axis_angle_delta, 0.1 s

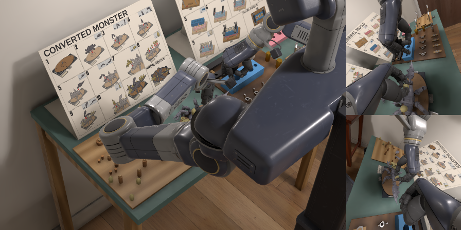R 427 -228 115, -1 0 -100, 50 86 0, 0, tips 21 44 80, 18 47 124, 6 43 74, -10 40 66, -22 39 59. L 439 -120 85, -4 0 -100, -54 84 2, 7, tips 16 -36 124, 24 -57 126, 6 -58 125, -10 -42 59, -21 -40 53. Base. Camera -402 787 1345, 50 -46 -73, -66 -75 1

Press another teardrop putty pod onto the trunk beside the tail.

right position: 0.0 0.0 0.0; thumb: 0.0 0.0 0.0; index: 0.0 0.0 0.0; middle: 0.0 0.0 0.0; ring: 0.0 0.0 0.0; little: 0.1 0.0 0.0
left position: 0.0 0.0 -0.5; rotation: 0.80 0.58 0.17 0.1; gripper: 0.0; thumb: 0.1 -0.4 0.0; index: -0.1 0.4 -0.1; middle: 0.0 0.1 0.0; ring: 0.0 0.0 0.1; little: 0.1 0.0 0.1
base: 0.0 0.0 0.0
